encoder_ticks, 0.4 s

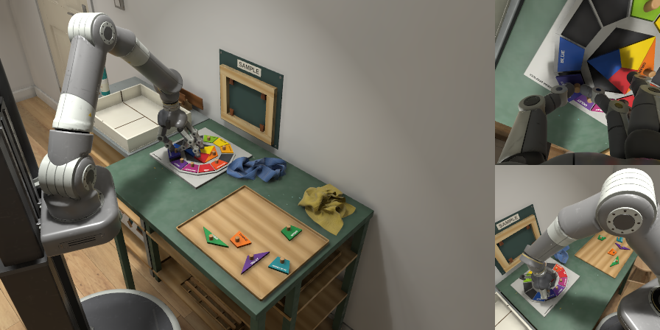R joints -59 34 -13 105 -4 49 56, 421 393 62, 1 -2 -100, 88 -47 2, 8, tips 0 -17 175, 30 96 176, 0 14 177, -30 95 176. Torso joints 721. Camera 187 -997 1009, 29 75 -60, 94 -35 2
1377,2436,1895,3245,2004,2607,2689,8,0,-17,175,30,96,176,0,14,177,-30,95,176,721

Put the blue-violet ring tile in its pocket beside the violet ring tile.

1382,2441,1899,3251,2012,2590,2687,0,0,-8,171,30,95,176,0,-2,170,-30,95,176,721
